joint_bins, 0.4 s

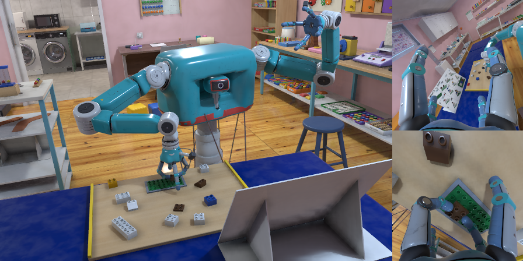R joints 25 75 -36 132 -109 87 -18, 315 -344 37, -1 1 -100, -27 -96 -1, 26, tips 0 -20 112, 76 0 122, 0 20 112, -78 0 121. L joints 53 54 10 117 -62 67 -87, 390 187 518, 19 -98 -7, -96 -20 21, 126, tips 0 73 123, 73 0 123, 0 -73 123, -73 0 123. Torso joints 355. Base. Camera 1319 -800 658, -81 45 -37, 51 86 -6

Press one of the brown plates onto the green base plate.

127 129 128 128 128 127 128 22 128 128 128 128 128 128 128 128 128 128 128 128 128 128 128 128 128 128 128 255 128 128 128 128 128 128 128 128 128 128 128 128 128 128 128 128
